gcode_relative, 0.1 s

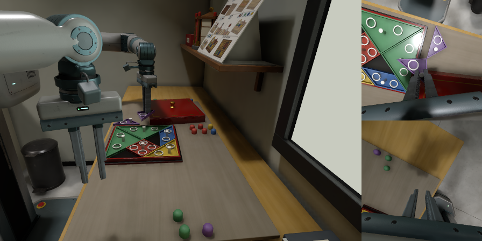R 469 -439 969, 0 0 -100, -95 -32 0, 22. L 559 113 903, -2 1 -100, -40 92 1, 13. Base. Camera 597 -801 1247, 12 91 -40, 99 -12 4

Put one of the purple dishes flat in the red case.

T2 G91 G1 X6.3 Y-25.7 Z-3.4 A-0.1 B-0.1 C5.2 S8.6
